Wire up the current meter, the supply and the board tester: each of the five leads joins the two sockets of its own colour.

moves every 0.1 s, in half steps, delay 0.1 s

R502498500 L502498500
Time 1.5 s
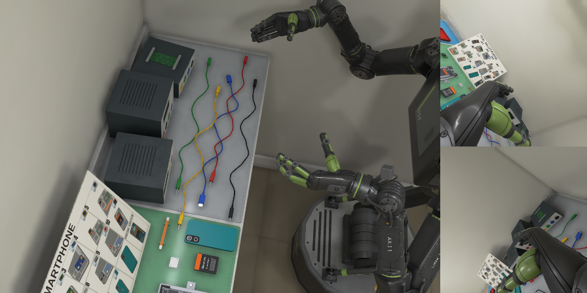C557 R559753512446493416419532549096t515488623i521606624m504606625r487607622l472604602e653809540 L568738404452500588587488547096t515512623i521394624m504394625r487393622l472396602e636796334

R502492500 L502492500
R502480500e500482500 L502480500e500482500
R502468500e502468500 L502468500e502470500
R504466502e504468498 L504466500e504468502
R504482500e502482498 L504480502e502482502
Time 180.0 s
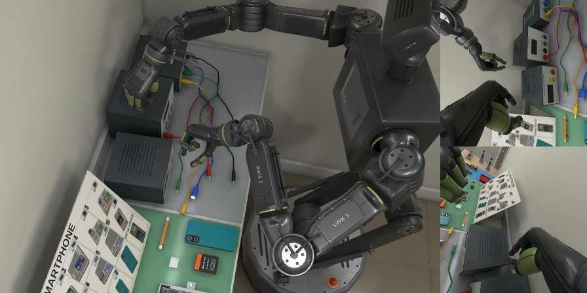C557 R470776460497600496436495424000t515537625i516556626m507544574r490540566l479539560e545747526 L505774418454580462566502425013t515473625i515433625m507456574r490460566l479461560e561759349

R489532583 L573536550500472500500
R489536590 L573544550498470501500
R488534588 L566550542498468501500
R489536577 L552560532500466500500
R493538563 L540570525500466500500e488512556
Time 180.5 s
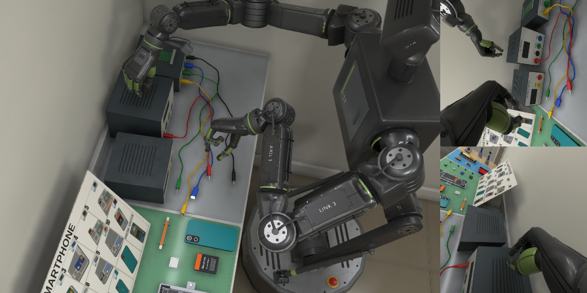C557 R466785483497600496435495424000t515537625i516556626m507544574r490540566l479539560e550751534 L522786430465580451583502445013t515473625i515433625m507456574r490460566l479461560e557770368

R496532539501500502500 L532576521499466498500e462448546
R497524522 L528578516500464500500e453420551
R501510508 L525580513500462500500e466438563
R503500501 L526578515502464499500e480468569
L528574514502466499500e493496565
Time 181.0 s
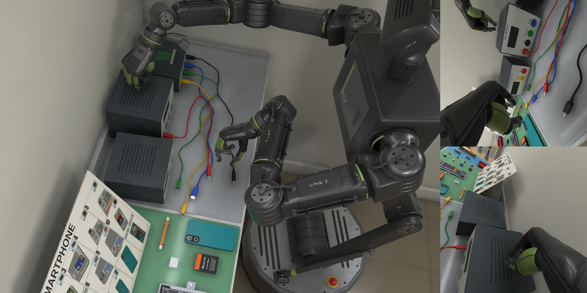C557 R465792491496600496436494424000t515537625i516556626m507544574r490540566l479539560e551754536 L530808435483579441597503475013t515473625i515433625m507456574r490460566l479461560e548757384

L528570514502470499500e504516558
L528564516502478499500e510528545
L528558514502486499500e514534538
L523542512500492500500e512528525
L517526507500496500500e510520518
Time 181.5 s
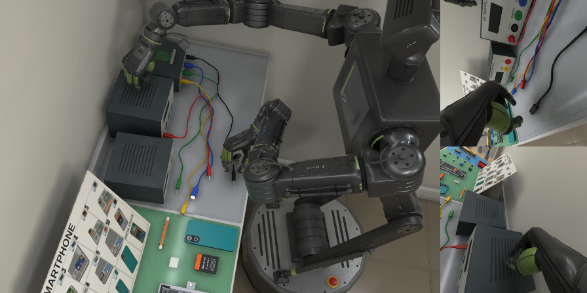C557 R465792491496600496435495424000t515537625i516556626m507544574r490540566l479539560e551754536 L538826439496580440600503496013t515473625i515433625m507456574r490460566l479461560e551764397

L509512503
hold
hold
hold
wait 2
R505494496
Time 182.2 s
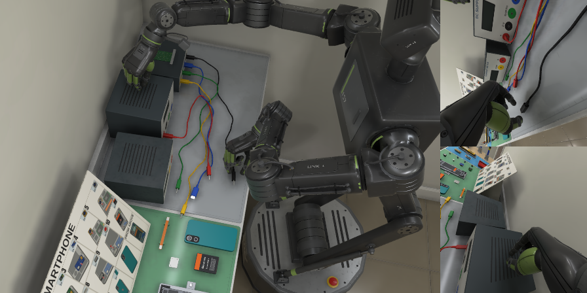C557 R465792491496600496435495424000t515537625i516556626m507544574r490540566l479539560e551754536 L539828440496580440600503497013t515473625i515433625m507456574r490460566l479461560e551765397

R509492495
hold
hold
hold
hold
R501502497
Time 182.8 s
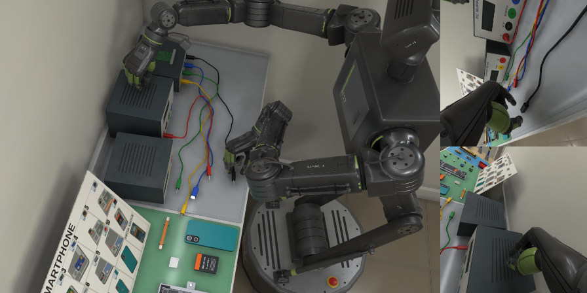C557 R466792491496600496435495424000t515537625i516556626m507544574r490540566l479539560e551754536 L539828440496580440600503497013t515473625i515433625m507456574r490460566l479461560e551765397

R501508497
R503512497
R503512497
R503510497
R501510497
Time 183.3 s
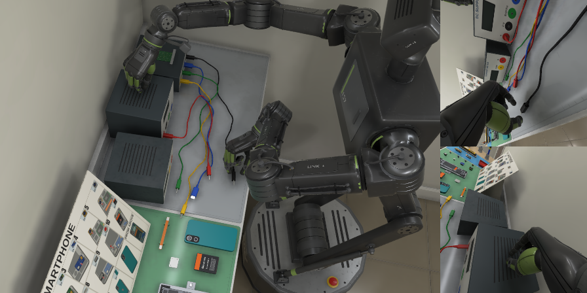C557 R466795491497600496435495424000t515537625i516556626m507544574r490540566l479539560e552755536 L539828440496580440600503497013t515473625i515433625m507456574r490460566l479461560e551765397

R501510497
R501510497
R503512497
R503516497
R504518499t500501500
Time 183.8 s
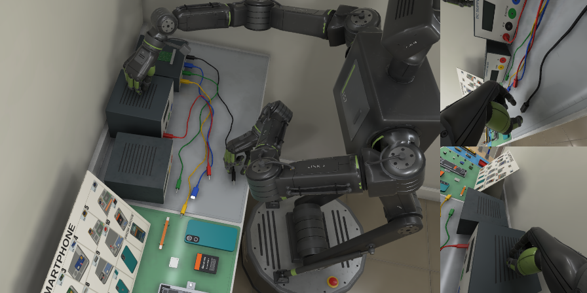C557 R465797491496600496435494424000t515537624i516556626m507544574r490540566l479539560e552756535 L539828440496580440600503497013t515473625i515433625m507456574r490460566l479461560e551765397

L499500498
hold
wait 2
R501524497
R501528497
R503532497
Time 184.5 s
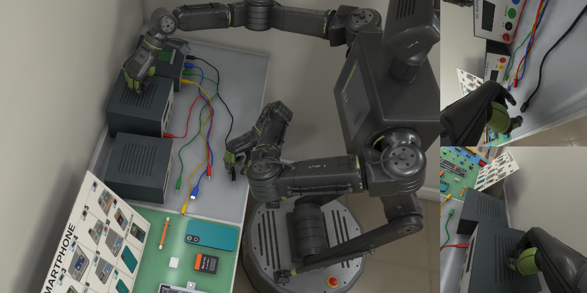C557 R465797491496600496435494424000t516537625i516556626m507544574r490540566l479539560e551756534 L539828440496580440600503497013t515473625i515433625m507456574r490460566l479461560e551765397

R503534497t499501499
R503538497
hold
Rt500502500
hold
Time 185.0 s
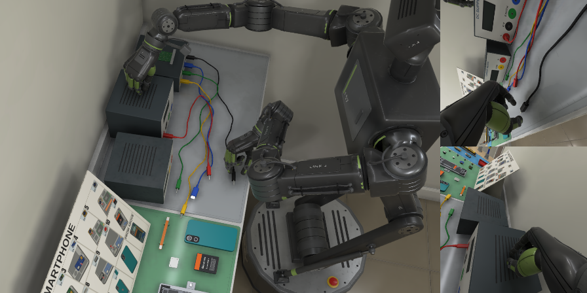C557 R465797491496600496435494424000t515537624i516556626m507544574r490540566l479539560e551756534 L540828440496580440600503497013t515473625i515433625m507456574r490460566l479461560e551765397

R501536497
hold
R501538497t500502501
L499504503500508500500e503508495
L497508505500516500500e507518489
L497510505502518499500e508520487
L497508505502516499500e508520487
L499510503500510500500e510520491
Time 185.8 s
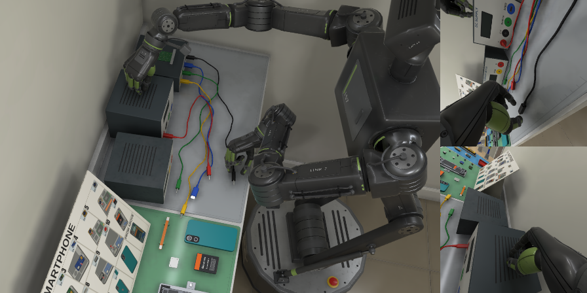C557 R465797491495600496435494424000t515537625i516556626m507544574r490540566l479539560e551756534 L540830442489580441599503485013t515473625i515433625m507456574r490460566l479461560e553769395

L498512501e509518495
L496512499e508512498
Rt500502499 L497512497
L497512497
L497512499
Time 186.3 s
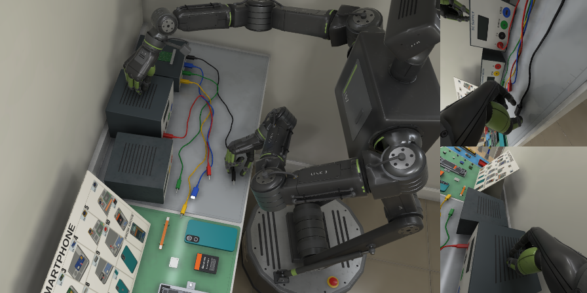C557 R465797491496600496435494424000t515537624i516556626m507544574r490540566l479539560e551756534 L540833442488580441599503484013t515473625i515433625m507456574r490460566l479461560e555772394

R501540497 L497512499e508514498
L497512499e507516496
L497500497e498496501
hold
Lt502501500
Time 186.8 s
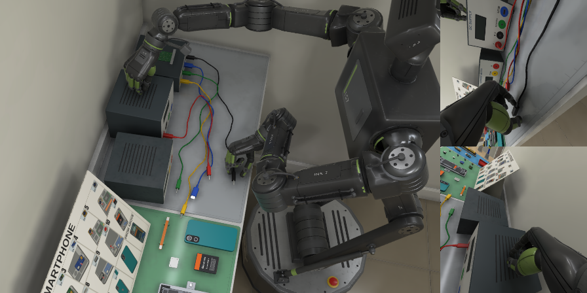C557 R465797491496600496435494424000t515537624i516556626m507544574r490540566l479539560e551756534 L540834442488580441599503484013t515473625i515433625m507456574r490460566l479461560e555773394

hold
Rt499502500 Lt501500500
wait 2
L494500500
L492500501501502497500t501495500i500503500
hold
Lt500495500i500503500
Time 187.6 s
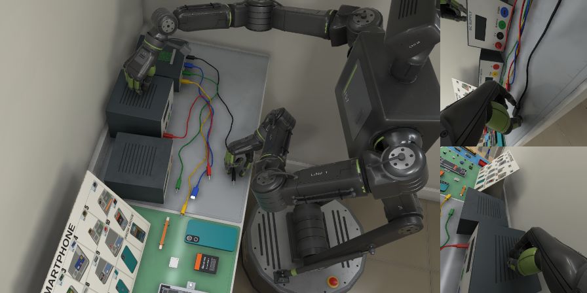C557 R465797491496600496435494424000t515537624i516556626m507544574r490540566l479539560e551756534 L539834442488580441599502483010t515470624i515435625m507456574r490460566l479461560e555773394

Lt500495500i500504500
hold
Rt500503500 Lt500496500i500504500
Lt499496500i500504500
Lt499495500i500504500
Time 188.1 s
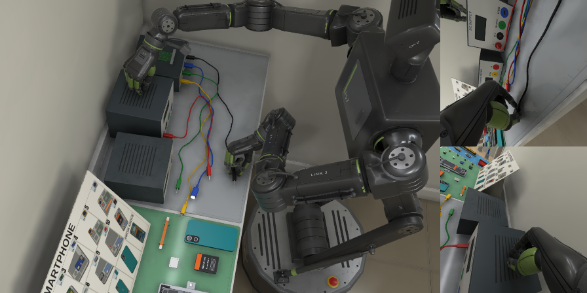C557 R465797491496600496435494424000t515537624i516556626m507544574r490540566l479539560e551756534 L539834442488580441599502483002t515465625i515439625m507456574r490460566l479461560e555773394

Lt500499500i500501500
Lt501494498i501506498m500500499l500500499
Lt502488495i502512495m500500497r500500497l500500497
Lt502483493i503516494
Lm500500497r500500497l501500497
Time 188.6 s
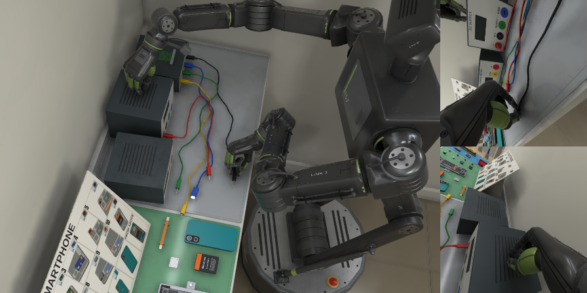C557 R465797491496600496435494424000t515537625i516556626m507544574r490540566l479539560e551756534 L539834442488580441599502483000t515463624i516441625m507456572r490460564l479461557e555773394

L494486502500508500500m500500497r500500497l501499498
L491470505500516500500m500500497l501499498
Rt499502500 L485458511500526500500i502515494m500500497r500500497l500500498
L478450516500534500500m500500497r500500497l500500498
L473456521500536500500
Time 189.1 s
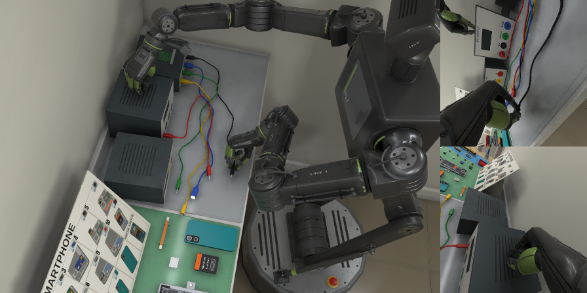C557 R465797491496600496435494424000t515537625i516556626m507544574r490540566l479539560e551756534 L536825445477580444594503465000t515463624i516441625m507456567r491460560l479460554e551766391

L472466524502538499500m500500497r500499498l500499498
L470470524502538499500e482452483
L469470522500538500500m500500497r499499498l500499498
L470476524499538498500
L468482525501538497500
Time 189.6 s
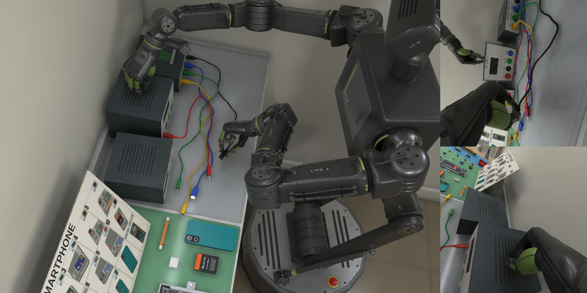C557 R465797491496600496435494424000t515537625i516556626m507544574r490540566l479539560e551756534 L529816452459580456575502434000t515463624i516441625m507456564r490459557l479459551e547754387

Rt500503499 L465488528502538499500m500499499r500498499
L463494529502538499500
L463500529502538499500e496476482
L463500529502538499500e496474489
L461500529502538499500e497476490
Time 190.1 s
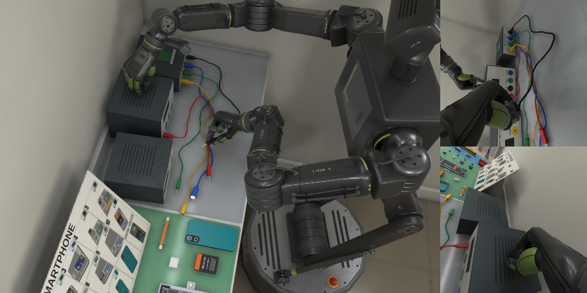C557 R465797491496600496435494424000t515537624i516556626m507544574r490540566l479539560e551756534 L519815461446580473547502412000t515463624i516441625m507455563r490458556l478459551e546747382

L461502529502538499500e498480492
L463506529502538499500e498484494
L465512528504538499500e499488496
L466518525502538499500
L466524525502538499500
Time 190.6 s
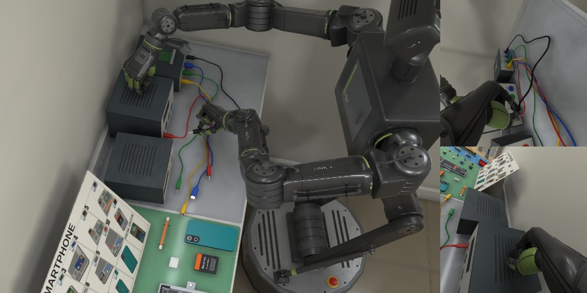C557 R465797491496600496435494424000t515537624i516556626m507544574r490540566l479539560e551756534 L510817470440580494513502401000t515463624i516441625m507455563r490458556l478459551e545742382

Rt499503499 L466528524502536499500
L467528521502534499500
L466528519502530499500
L463528516502522499500
Rt499503500 L467524508502512499500
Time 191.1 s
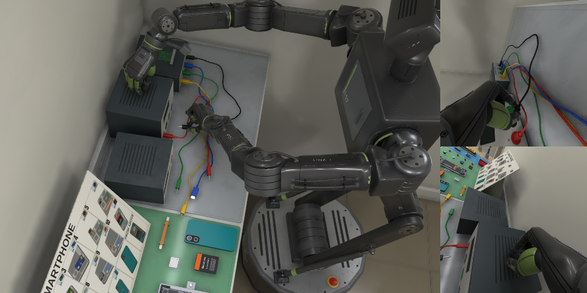C557 R465797491496600496435494424000t515537624i516556626m507544574r490540566l479539560e551756534 L500825477441580511484502401000t515463624i516441625m507455563r490458556l478459551e545742390

L476518503501506497500
L487510500t503484494
hold
L497502499500500500500
hold
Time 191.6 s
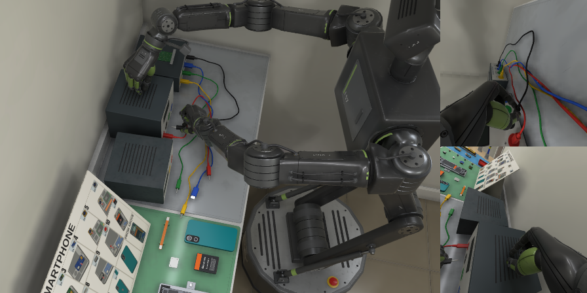C557 R465797491496600496435494424000t515537624i516556626m507544574r490540566l479539560e551756534 L498827478442580513482503402000t516463624i516441625m507455563r490458556l478459551e545743394

L497500499
L492498496501502502500
Rt498503500 L488498495501504502500
L486498496501504502500
L486498496501504502500
L486500496501502502500
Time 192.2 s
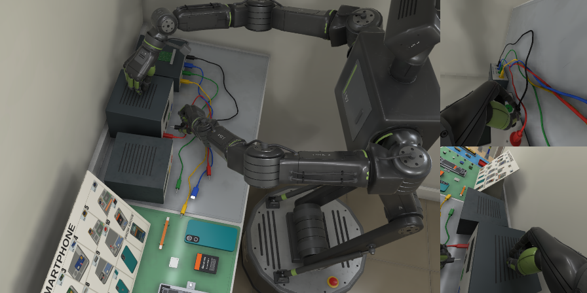C557 R465797491496600496435494424000t515537625i516556626m507544574r490540566l479539560e551756534 L496826477441579515479503402000t516463624i516441625m507455563r490458556l478459551e545742394

L487500498
Rt499503499 L487500500
L485502500
L485502500
Rt499503499
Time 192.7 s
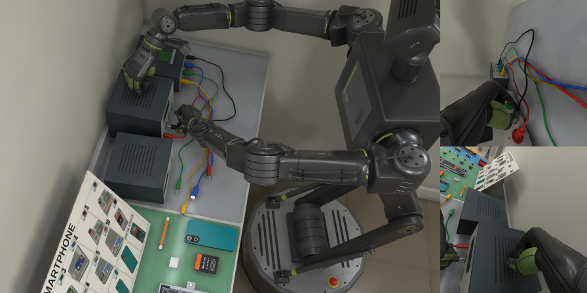C557 R465797491496600496435494424000t515537625i516556626m507544574r490540566l479539560e551756534 L493826478440579515478502402000t516463624i516441625m507455563r490458556l478459551e545742396

hold
L495500497
hold
hold
hold
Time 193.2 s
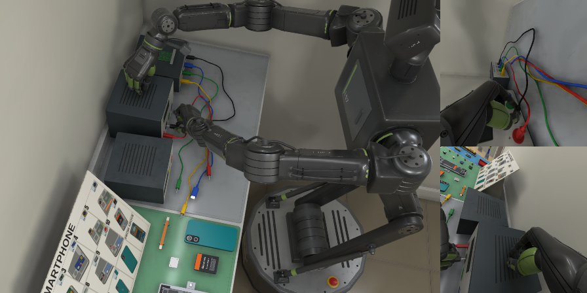C557 R465797491496600496435494424000t515537624i516556626m507544574r490540566l479539560e551756534 L493826478440579515478502402000t516463624i516441625m507455563r490458556l478459551e545742396

hold
hold
L491502499
L487502498
L485502499
L485500499
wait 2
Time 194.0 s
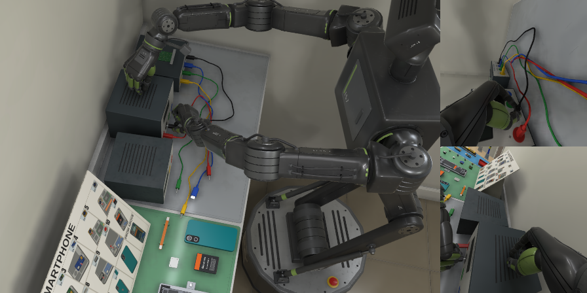C557 R465797491496600496435494424000t515537624i516556626m507544574r490540566l479539560e551756534 L491826478440579515478503402000t516463624i516441624m507455563r490458556l478459551e545742398

Rt499503499
hold
Lt501485495i502513496
L496502499t501487496i502511497
R501540496t499503500 L497502499t500491497i501508498
L498502501t500497499i500503499
Lt500501500i499499500
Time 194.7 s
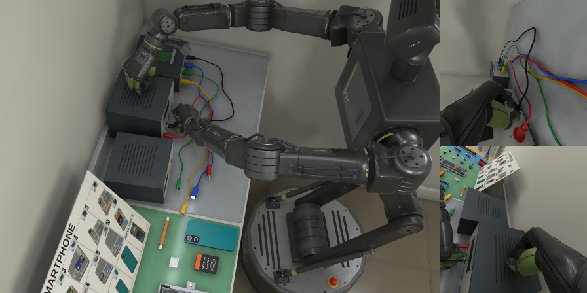C557 R466797491496600496435494424000t514537624i516556626m507544574r490540566l479539560e551756534 L491826478440579515478502402000t516463624i516441625m507455563r490458556l478459551e545742397

Lt501502500i500498500
L497502499
hold
Li500500499
Li500502500
Rt500504500
L505502496i500501500
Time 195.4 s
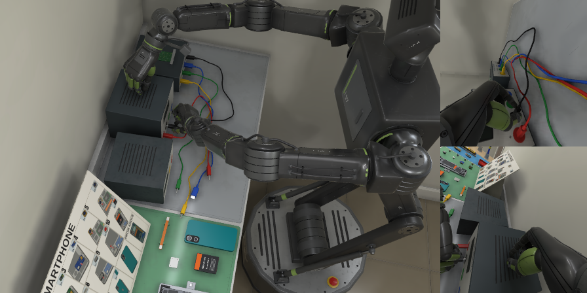C557 R465797490496600496435494424000t514537624i516556626m507544574r490540566l479539560e551756534 L491826478440579515478502402003t517466624i516440625m507455563r490458556l478459551e545742397

L513504496
R501542497t500504499 L517506495
L515508493t500499499
L509506495t500502500i500499500m500501503r500501502l500501501
Lt499503500i500498500m500501504r500501504l500501503
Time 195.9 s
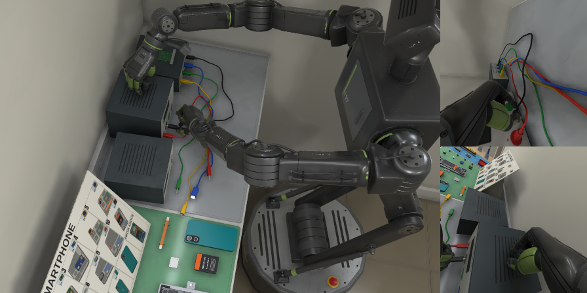C557 R465797491496600496435494424000t515537625i516556626m507544574r490540566l479539560e551756534 L495827477440579515478502402002t517465624i516441625m507455563r490458556l478459551e545744393

Lm499501508r500503505l501503504
Lt499496500i500502501m499501510r500501508l501502507
Lt499496500i500502501
Lt499496500m500500504
Rt500503499 Lt499496500i500505500
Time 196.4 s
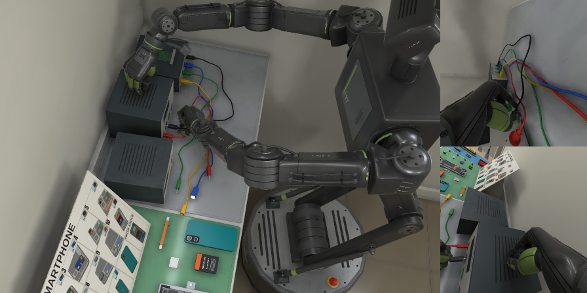C557 R465797491496600496435494424000t515537624i516556626m507544574r490540566l479539560e551756534 L496827477440579515478502402001t515464624i516440626m506457574r490460565l479462559e545744393

Li500505500
Lt500496500i500506500
Lt500499500
Lt501495499i501507498m500500499l500499500
Lt501491497i502510496m500500497r500500497l500499498
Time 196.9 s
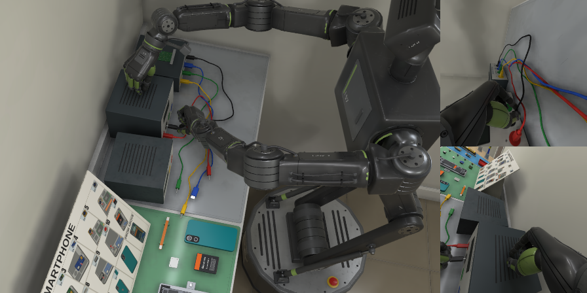C557 R465797491496600496435494424000t515537624i516556626m507544574r490540566l479539560e551756534 L496827477440579515478502402000t515463625i516445626m506457574r490459566l479461559e545744393

Rt501503500 Lt501490497l501500497
Li502509497m500500497l501500497
Lm500500497r500500497l501500498
Li501510497m500500497l500500498
Lm500500497r500500497l500500498
Lm500500497r500500497l500500498
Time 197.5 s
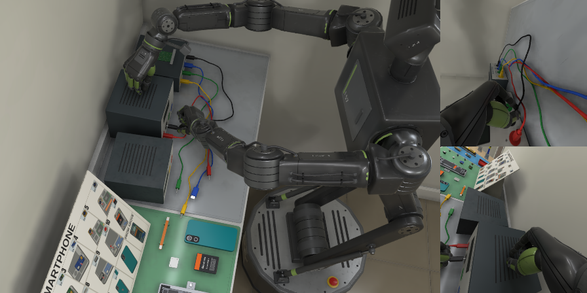C557 R465797491496600496435494424000t515537624i516556626m507544574r490540566l479539560e551756534 L496827477440579515478502402000t515462624i516446626m506456568r490460560l479461555e545744393

Lt501490497i502510496m500500497l500499498
Lm500500497r500499497l500499498
L495502497
L493504498m500499498l500499498
Lm500499498r499499499
L493502498
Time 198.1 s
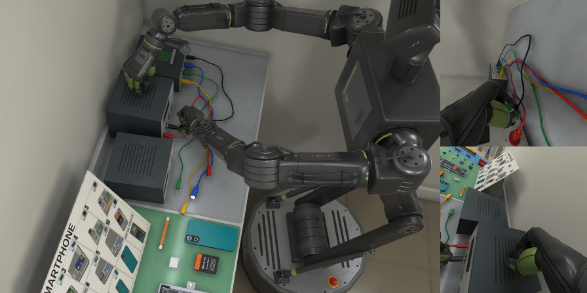C557 R465797491496600496435494424000t515537624i516556626m507544574r490540566l479539560e551756534 L495828477440579515478502402000t515461624i517445626m506456564r491459557l479459552e545744394

hold
Lr500499499l500499500
hold
L491502499
L487502500
L480500496
L471498495
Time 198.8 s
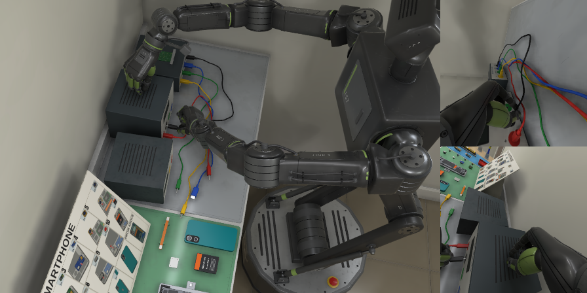C557 R466797491495600496435494424000t515537624i516556626m507544574r490540566l479539560e551756534 L495828477441579516478503402000t517462625i517446626m506455563r490457556l478458551e545744395

L462498493
L460498494
L462498491e502506508
L457496489e502510506
L456496487e502504506
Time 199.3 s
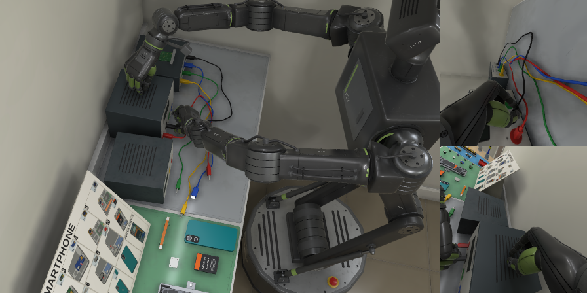C557 R466797491495600496435494424000t514539624i516556626m507544574r490540566l479539560e551756534 L492827478442580517476503403000t519461624i518446625m506455563r490457556l478458551e546744397

R497542497 Le500502506
R497544497
R496544495t502500500
hold
Rt502499501 L461498489
